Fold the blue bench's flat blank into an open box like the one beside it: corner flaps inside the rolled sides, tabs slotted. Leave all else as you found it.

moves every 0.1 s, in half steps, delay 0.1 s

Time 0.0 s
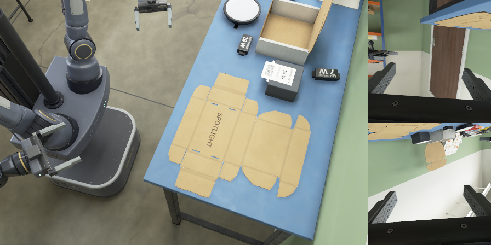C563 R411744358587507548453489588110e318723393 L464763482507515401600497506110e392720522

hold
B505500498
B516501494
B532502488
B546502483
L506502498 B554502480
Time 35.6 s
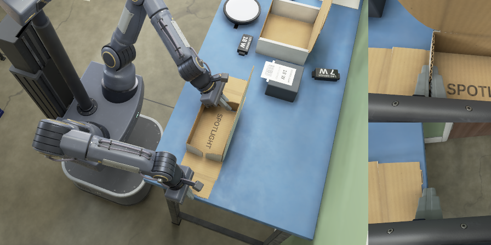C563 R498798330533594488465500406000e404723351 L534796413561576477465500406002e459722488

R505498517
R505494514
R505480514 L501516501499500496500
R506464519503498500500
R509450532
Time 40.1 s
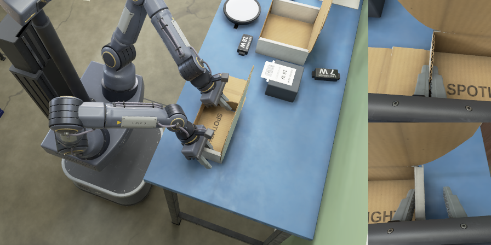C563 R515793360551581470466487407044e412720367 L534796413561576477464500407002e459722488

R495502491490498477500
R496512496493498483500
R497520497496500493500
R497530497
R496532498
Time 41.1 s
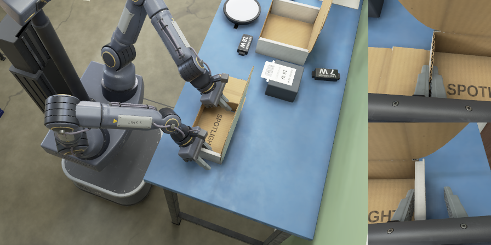C563 R515795360559575469466488407047e410719367 L534796413561576477464500407002e460722487

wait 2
R498520494492502494500 L502508506499498496522
R496520493 L502502506
R496520493492504494500
L502500506
L501494507
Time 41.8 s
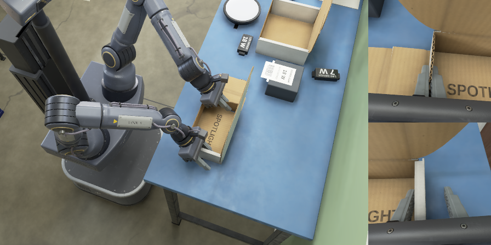C563 R515795359558575469466488407047e410719367 L534796413561576477465500406002e459722488

R497520497 L497486505500500497500
L491462505502500506500
L484438506506500516500
L480428507509500522500
L480432510508502525476
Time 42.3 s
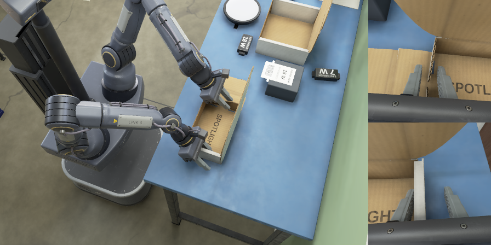C563 R515795359558575469465488407047e410719368 L533789415557579479465500406024e458722490

L498446534506502519500
L517466562505500514500
L528484577504500510500
L529498581505500509500
L529510581505500509500
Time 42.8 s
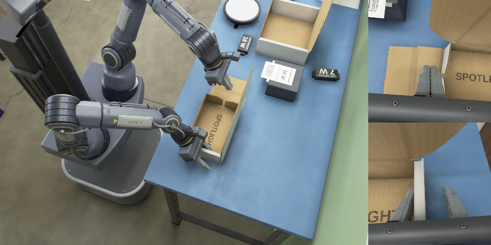C563 R515795359558575469465488407047e410719368 L534777426544588483464500407000e456722494

L529520578504500510500
L527532575502500509500
L524542569502500509500
L519556555505500509500
L513568539505500509500
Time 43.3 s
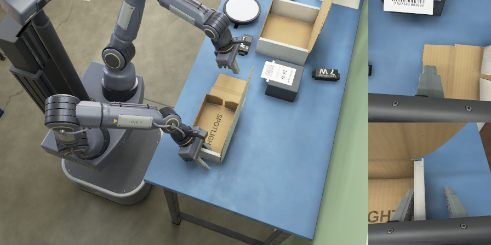C563 R515795359558575469465488407047e410719367 L542784446536592486464500407000e457723499

L506562519
L501544504
L496528496500500500500
L495520494
L494510487e508506501
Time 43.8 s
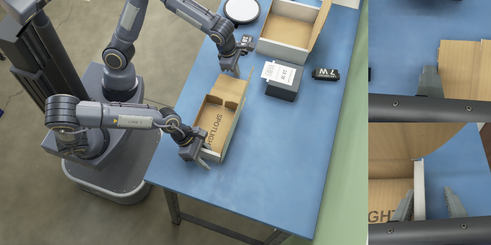C563 R515795359558575469465488407047e410719367 L544797451532594488464500407000e460724499

L491504481
L491502478
L494498484
L494484484
L491466481
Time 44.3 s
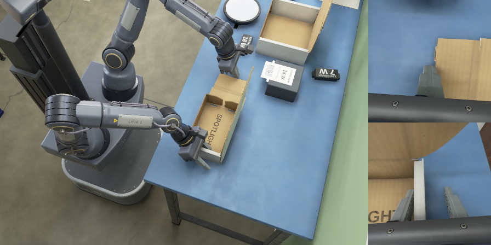C563 R515795360558575469465488407047e410719368 L543798450532594489464502407000e461725499

L486448469
L484446464
L494466490
L506496522
L509538532
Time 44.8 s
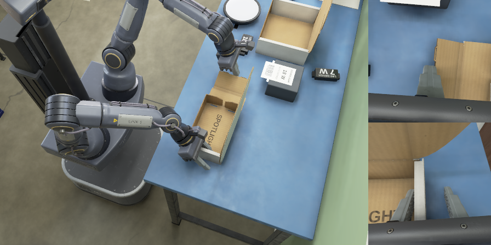C563 R515795360558575469465488407047e410719368 L542788446532594489464501407000e460724498

L505562517
L496548496
L493516483499500501500
L490492477486500505500
L490480477472500511500
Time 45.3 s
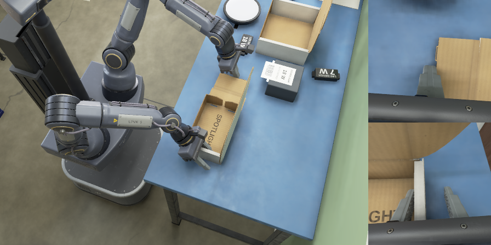C563 R515795360558575468465488407047e410719368 L543798449532594488464500407000e461725499

L488474471464500513500
L483476462461500516510
L479478452459502515500
L478480445459502515528
L478476445461502516500
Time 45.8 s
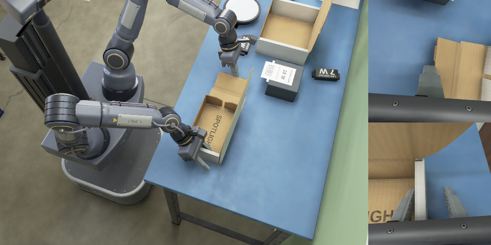C563 R514795359558575468465488407047e409719367 L541792445523590462467471410000e460726503

L484468458464500513540
L489462464465500509532
L490466458469496504500
L491474454475494498500
L492482451482492495500
